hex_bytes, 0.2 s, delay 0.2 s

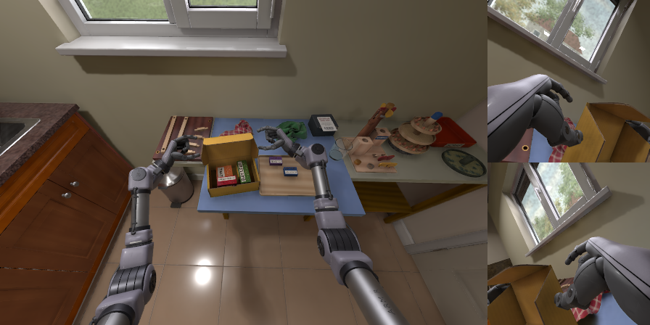R 75 518 502, -97 22 6, -4 -43 90, 38, tips 15 10 124, 24 83 125, 5 44 74, -11 40 66, -27 37 59. L -205 519 458, 91 22 35, 23 43 -87, 38, tips 15 -10 124, 24 -83 126, 5 -43 74, -11 -40 66, -27 -37 60. Base. Head -6 54. Camera 718, 0 81 59, 100 0 0

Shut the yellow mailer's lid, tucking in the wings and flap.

85E79A8EE89F7E06E198C8008008008008008008008008008008008008008008008618668E176A7C992299D800800800800800800800800800800800800800800800800800800800800
